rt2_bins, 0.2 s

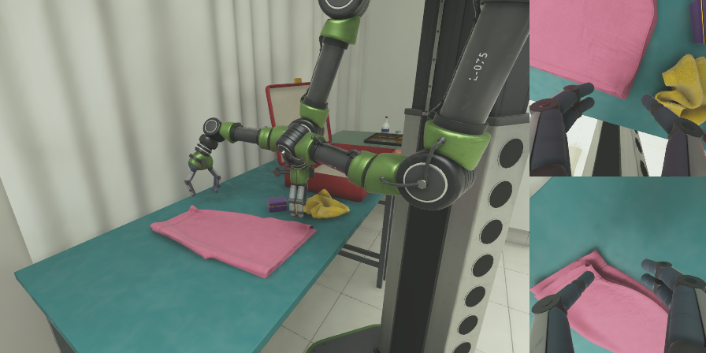R 491 -501 81, 0 0 -100, -98 -21 0, 66, tips 0 -42 146, 12 41 146, -12 41 147. L 213 -212 92, 0 0 -100, -59 -81 0, 66, tips 0 42 146, 12 -40 146, -12 -40 147. Base. Camera 518 525 473, -24 -91 -33, -96 27 -4

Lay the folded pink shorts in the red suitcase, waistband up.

0 118 137 136 128 128 124 121 128 128 128 128 128 128 128 128 128 153 132 132 128 129 141 121 128 128 128 128 128 128 128 128 128 128 128 128
